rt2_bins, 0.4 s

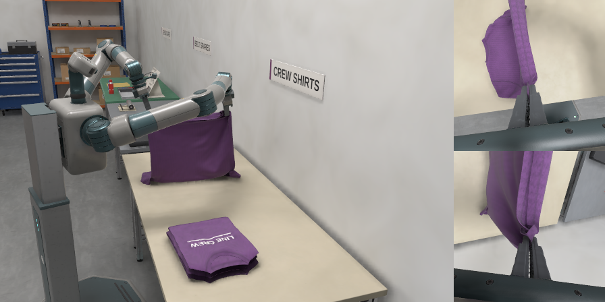R 817 -40 1195, 39 46 -79, 23 79 57, 4. L 432 75 1198, 28 -9 -96, -28 -96 0, 3. Base. Camera -448 -1867 1750, 54 78 -33, 82 -57 1

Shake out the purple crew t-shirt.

0 130 180 128 129 128 143 246 125 157 128 128 128 144 246 125 125 113
